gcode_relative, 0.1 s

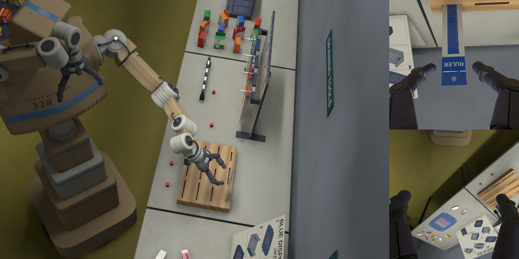R 253 49 537, 9 0 -100, 0 100 0, 126, tips 0 -74 146, 0 74 147. L 638 414 217, 47 52 -71, -74 67 0, 55, tips 0 36 146, 0 -35 147. Base. Camera 1239 -230 1729, -45 36 -82, 54 84 7

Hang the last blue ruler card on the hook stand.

T2 G91 G1 X3.0 Y2.9 Z-1.5 A0.0 B0.0 C0.0 S54.5
